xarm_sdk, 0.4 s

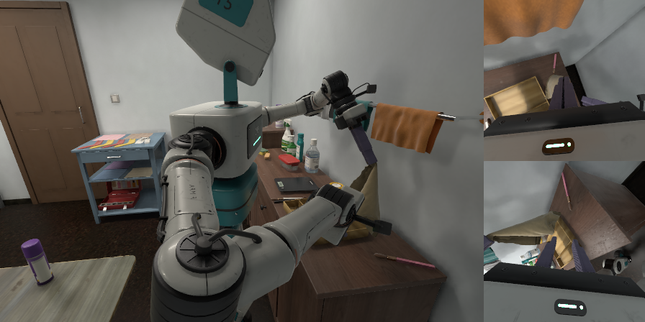R 421 -70 194, 27 72 -64, -43 -51 -75, 40. L 488 70 344, 47 -23 -85, 14 -93 33, 2. Base. Camera 291 -664 588, -26 90 -35, 96 27 -2
right.set_servo_cartesian([421.3, -70.4, 194.0, -130.5, 9.8, -28.8])
right.set_gripper_position(265)
left.set_servo_cartesian([488.0, 69.9, 343.8, 158.9, -24.2, 17.2])
left.set_gripper_position(12)
base.move(0.0, 0.0, 0.0)

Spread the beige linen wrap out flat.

right.set_servo_cartesian([417.4, -54.5, 195.3, -132.7, -4.1, -23.5])
left.set_servo_cartesian([507.7, 50.9, 323.3, 159.2, -25.3, 17.4])
left.set_gripper_position(5)
